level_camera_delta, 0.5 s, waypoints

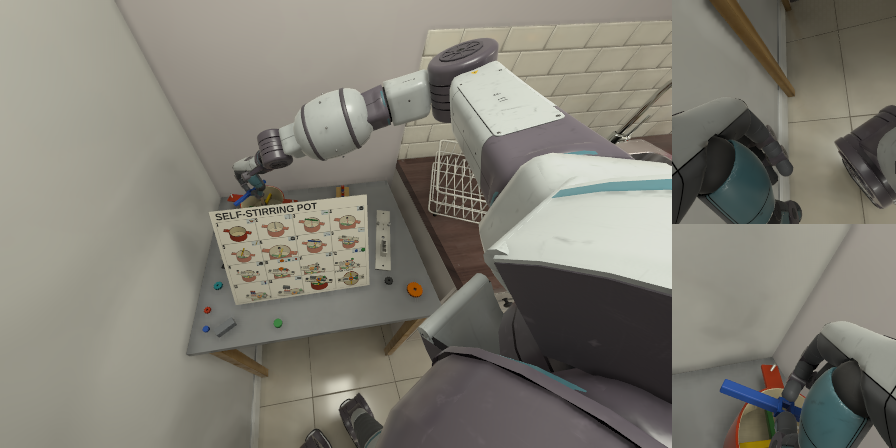R -293 560 594, -14 99 -1, -77 -10 64, 5, tips 24 39 133, 27 73 136, 9 56 78. L -200 972 -177, 27 89 -36, 53 -45 -72, 30, tips 21 -33 153, 30 -83 154, 6 -83 155. Base. Head -36 51. Camera 1532, 0 78 63, 100 0 0

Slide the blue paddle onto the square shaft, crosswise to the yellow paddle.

R504488521501543500495t502507498i501493497m500500500 L500500500500500500501t500500500i500499500m500500500 B500500500
